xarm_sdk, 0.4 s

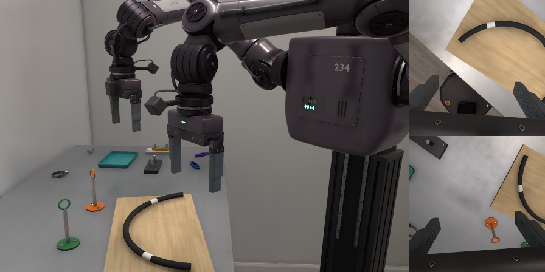R 471 -394 202, 0 0 -100, 0 100 0, 110. L 510 -37 169, 0 0 -100, 0 -100 0, 110. Camera 884 448 407, -61 -75 -25, -77 63 1
right.set_servo_cartesian([471.1, -394.1, 202.0, 179.9, -0.1, 179.9])
right.set_gripper_position(850)
left.set_servo_cartesian([510.4, -36.9, 168.5, -179.9, 0.1, -0.1])
left.set_gripper_position(850)

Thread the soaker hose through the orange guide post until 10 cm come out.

right.set_servo_cartesian([471.0, -392.9, 201.4, 179.4, 0.5, 182.0])
left.set_servo_cartesian([510.2, -31.6, 168.1, -180.0, 0.0, -0.1])
